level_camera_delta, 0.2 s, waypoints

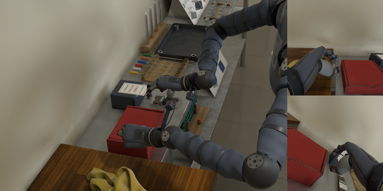R -29 1062 1516, -51 84 18, -80 -54 27, 36, tips 15 21 125, 24 72 125, 6 72 125, -10 40 66, -21 39 60. L -113 1017 1250, -20 70 68, 96 29 -2, 16, tips 15 -31 124, 24 -62 125, 6 -63 125, -10 -40 66, -21 -39 60. Camera 1182, -4 57 82, 100 7 0

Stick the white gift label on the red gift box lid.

R500505529505500516492t500504500i500495500m500495500l500500500 L494501510490518505492t500497499i499501500m500502499r500500498l500500499
